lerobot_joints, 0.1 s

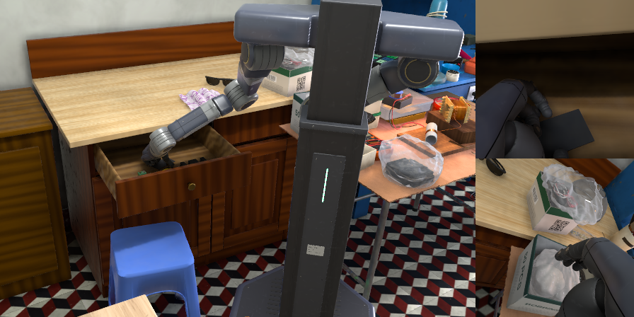R joints -82 56 56 113 -44 -95 -19, 424 38 337, 2 6 -100, 95 31 4, 96, tips 15 -12 123, 21 106 124, 4 106 125, -13 107 122, -28 104 102. L joints 28 44 111 73 2 -72 -69, 272 571 0, 42 -22 -88, -46 -89 0, 26, tips 17 -18 107, 17 -75 108, 6 -44 66, -10 -41 59, -22 -40 53. Torso joints 508. Camera -1318 58 938, 87 13 -48, 17 -98 5
{"right_j1.pos": -82.0, "right_j2.pos": 56.2, "right_j3.pos": 55.9, "right_j4.pos": 112.7, "right_j5.pos": -44.5, "right_j6.pos": -95.0, "right_j7.pos": -19.3, "right_grip.pos": 100, "right_thumb_x.pos": 14.9, "right_thumb_y.pos": -12.0, "right_thumb_z.pos": 123.1, "right_index_x.pos": 21.1, "right_index_y.pos": 105.6, "right_index_z.pos": 124.2, "right_middle_x.pos": 3.9, "right_middle_y.pos": 106.3, "right_middle_z.pos": 125.3, "right_ring_x.pos": -12.6, "right_ring_y.pos": 106.7, "right_ring_z.pos": 121.6, "right_little_x.pos": -28.2, "right_little_y.pos": 104.3, "right_little_z.pos": 102.2, "left_j1.pos": 28.4, "left_j2.pos": 43.6, "left_j3.pos": 111.5, "left_j4.pos": 72.5, "left_j5.pos": 2.2, "left_j6.pos": -71.7, "left_j7.pos": -68.9, "left_grip.pos": 27, "left_thumb_x.pos": 17.0, "left_thumb_y.pos": -18.0, "left_thumb_z.pos": 107.0, "left_index_x.pos": 16.9, "left_index_y.pos": -74.7, "left_index_z.pos": 107.7, "left_middle_x.pos": 6.3, "left_middle_y.pos": -43.8, "left_middle_z.pos": 65.7, "left_ring_x.pos": -10.0, "left_ring_y.pos": -41.4, "left_ring_z.pos": 58.7, "left_little_x.pos": -21.6, "left_little_y.pos": -40.5, "left_little_z.pos": 53.2, "t1.pos": 507.7}

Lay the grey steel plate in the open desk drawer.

{"right_j1.pos": -82.0, "right_j2.pos": 56.2, "right_j3.pos": 55.9, "right_j4.pos": 112.8, "right_j5.pos": -44.4, "right_j6.pos": -95.0, "right_j7.pos": -19.3, "right_grip.pos": 100, "right_thumb_x.pos": 14.9, "right_thumb_y.pos": -12.0, "right_thumb_z.pos": 123.1, "right_index_x.pos": 21.1, "right_index_y.pos": 105.6, "right_index_z.pos": 124.2, "right_middle_x.pos": 3.9, "right_middle_y.pos": 106.3, "right_middle_z.pos": 125.3, "right_ring_x.pos": -12.6, "right_ring_y.pos": 106.7, "right_ring_z.pos": 121.6, "right_little_x.pos": -28.2, "right_little_y.pos": 104.3, "right_little_z.pos": 102.2, "left_j1.pos": 26.9, "left_j2.pos": 44.3, "left_j3.pos": 111.5, "left_j4.pos": 76.5, "left_j5.pos": 1.8, "left_j6.pos": -74.3, "left_j7.pos": -67.6, "left_grip.pos": 11, "left_thumb_x.pos": 17.0, "left_thumb_y.pos": -30.0, "left_thumb_z.pos": 104.0, "left_index_x.pos": 17.9, "left_index_y.pos": -63.7, "left_index_z.pos": 103.7, "left_middle_x.pos": 6.3, "left_middle_y.pos": -43.8, "left_middle_z.pos": 68.7, "left_ring_x.pos": -10.0, "left_ring_y.pos": -41.4, "left_ring_z.pos": 61.7, "left_little_x.pos": -20.6, "left_little_y.pos": -39.5, "left_little_z.pos": 55.3, "t1.pos": 507.8}
